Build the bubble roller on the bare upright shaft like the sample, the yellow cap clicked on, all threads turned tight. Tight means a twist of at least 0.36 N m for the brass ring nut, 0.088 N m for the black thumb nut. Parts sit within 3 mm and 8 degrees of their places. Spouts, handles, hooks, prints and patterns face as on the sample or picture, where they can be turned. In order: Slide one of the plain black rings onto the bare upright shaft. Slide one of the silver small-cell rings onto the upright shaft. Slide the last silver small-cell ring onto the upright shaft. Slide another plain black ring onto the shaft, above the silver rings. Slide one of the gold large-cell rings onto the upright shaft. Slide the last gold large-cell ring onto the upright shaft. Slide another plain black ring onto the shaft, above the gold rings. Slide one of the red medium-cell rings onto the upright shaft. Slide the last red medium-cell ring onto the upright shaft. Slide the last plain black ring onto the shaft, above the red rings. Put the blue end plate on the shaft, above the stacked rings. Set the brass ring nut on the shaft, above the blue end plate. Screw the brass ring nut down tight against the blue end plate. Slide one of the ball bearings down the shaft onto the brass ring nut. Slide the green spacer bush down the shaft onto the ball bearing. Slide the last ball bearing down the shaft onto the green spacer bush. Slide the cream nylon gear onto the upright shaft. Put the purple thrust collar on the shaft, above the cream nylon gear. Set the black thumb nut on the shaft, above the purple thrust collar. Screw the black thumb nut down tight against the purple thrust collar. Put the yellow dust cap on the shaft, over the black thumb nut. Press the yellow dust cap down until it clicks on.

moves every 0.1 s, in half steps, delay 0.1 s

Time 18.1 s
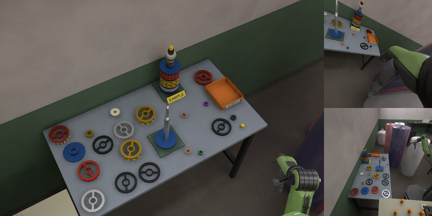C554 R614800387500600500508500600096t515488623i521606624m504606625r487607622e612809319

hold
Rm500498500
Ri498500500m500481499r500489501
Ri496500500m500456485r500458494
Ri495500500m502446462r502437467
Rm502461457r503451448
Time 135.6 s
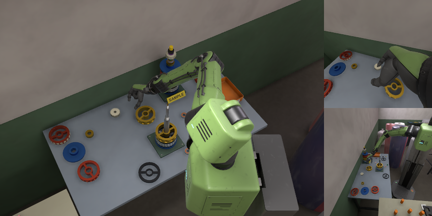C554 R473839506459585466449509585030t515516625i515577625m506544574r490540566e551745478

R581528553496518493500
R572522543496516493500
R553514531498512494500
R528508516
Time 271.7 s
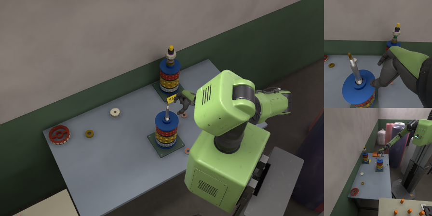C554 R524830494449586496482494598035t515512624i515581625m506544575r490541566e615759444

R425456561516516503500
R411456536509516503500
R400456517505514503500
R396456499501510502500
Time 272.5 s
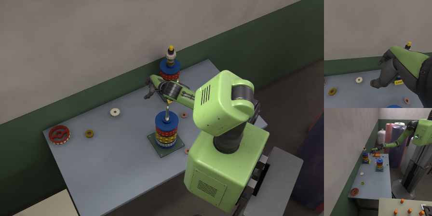C554 R485811502448585509498489599036t515511624i515581625m506544575r490541566e579784440

R407464468485496499500
R421468472487496498500
R440476478489496499500
R468488487494498500500
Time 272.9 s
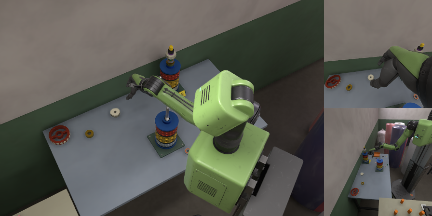C554 R466804495449586499495499600036t515511624i515581625m506544575r490541566e556787436

hold
hold
R502500499
hold
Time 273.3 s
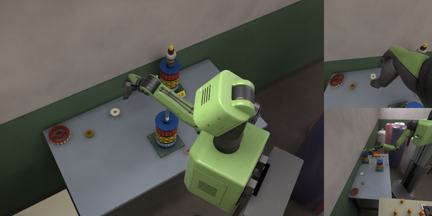C554 R464803494449586497495500600036t515511624i515581625m506544575r490541566e551787436

hold
B500500504
R500500500 B500500518
R497500499 B500500537
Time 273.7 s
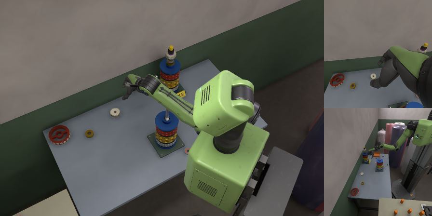C554 R463803494449586497494500600036t515511624i515581625m506544575r490541566e551787436

B500500552
B500500556
B500500550
B500500537
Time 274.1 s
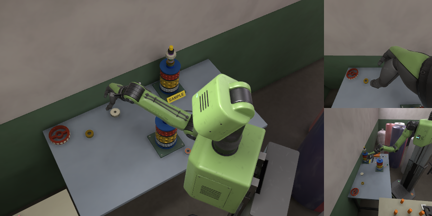C554 R442803478450586489479501598036t515511624i515581625m506544575r490541566e539787435

B500500518
hold
R503500501
hold
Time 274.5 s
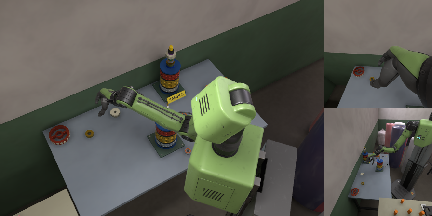C554 R436803473451586486474500597036t515511624i515581625m506544575r490541566e534787434

hold
hold
R500502500
R500506500e500508500
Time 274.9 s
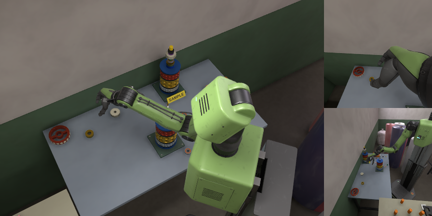C554 R437803473451586486474500597036t515511624i515581625m506544575r490541566e534787434

R500516500e500518500
R500526500e500526500
R500534500e500534500
R500542500e500540500
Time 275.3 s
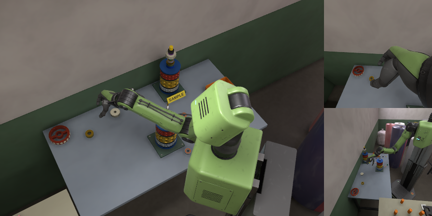C554 R437808473451586486474500597036t515511624i515581625m506544575r490541566e534791434

R500550500e501542497
R499548498e501542497
R499544498e499542498
R499542498e500542500
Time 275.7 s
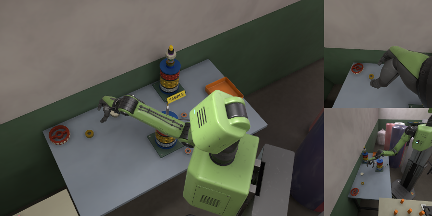C554 R437818473451586486474501597036t515511624i515581625m506544575r490541566e535800433

R500540500e500542500
R500540500e500542500
R500542500e500542500
R500544500e500542500
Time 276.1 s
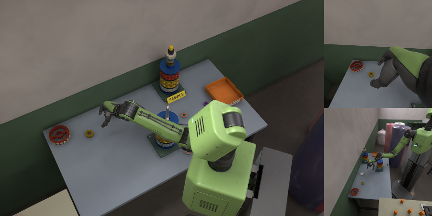C554 R437827473451586486474501597036t515511624i515581625m506544575r490541566e534809433

R499544498e500542500
R499544498e500542500
R500540500e500542500
R500540500e498542501
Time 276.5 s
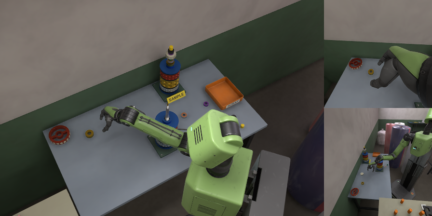C554 R437837473451586486474501597036t515511624i515581625m506544575r490541566e535819433

R500542500e500542500
R499544498e500542500
R499542498e500542500
R500540500e500542500
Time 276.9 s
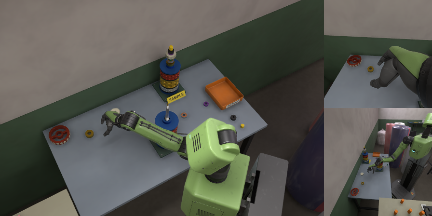C554 R437847473451586486474501597036t515511624i515581625m506544575r490541566e535828433

R500540500e498542501
R500542500e500542500
R500542500e500542500
R500540500e500542500
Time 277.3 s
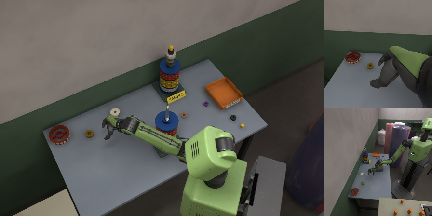C554 R437856473451586486474501597036t515511624i515581625m506544575r490541566e534838433

R499534498e498540501
R499524498e496534501
R500516500e498520501
hold
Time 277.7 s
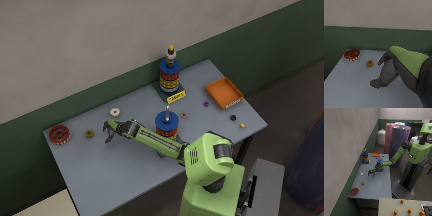C554 R437863473451586486474500597036t515511624i515581625m506544575r490541566e534846434

R500502500
hold
hold
R484514510
R467530522
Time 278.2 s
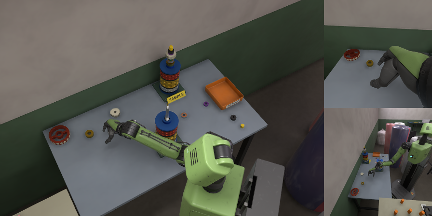C554 R437863473451586486474500597036t515511624i515581625m506544575r490541566e534847434

R451544531498498501500
R441552537
R437556540
R442556541498500501500
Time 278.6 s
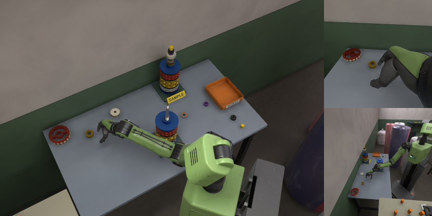C554 R427872479451586485473502596036t515511624i515581625m506544575r490541566e525844434

R455546536
R470534529500500500500
R487518517
hold
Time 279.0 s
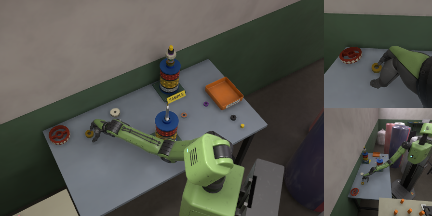C554 R416882486451586484473503596036t515511624i515581625m506544575r490541566e513838436

hold
hold
hold
hold
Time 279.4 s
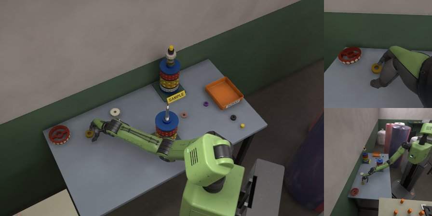C554 R416883487451586484473502596036t515511624i515581625m506544575r490541566e513837437

R491502518503500501500
R480506536503502503500
R477516539
R481528532503500501500
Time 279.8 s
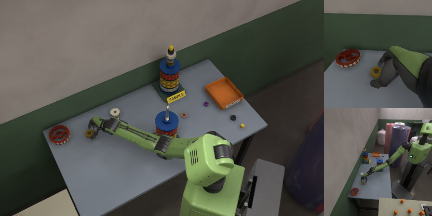C554 R413884492450585485474501596036t515511624i515581625m506544575r490541566e510835438

R492530520
R498530507
R501526502
R503520501500500500500
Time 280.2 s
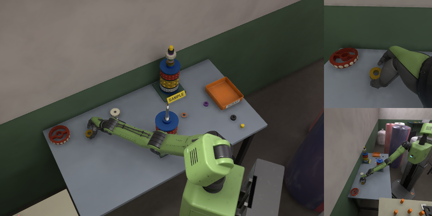C554 R411891495449585486473500596036t515511624i515581625m506544575r490541566e503828441

R501512502
hold
hold
hold
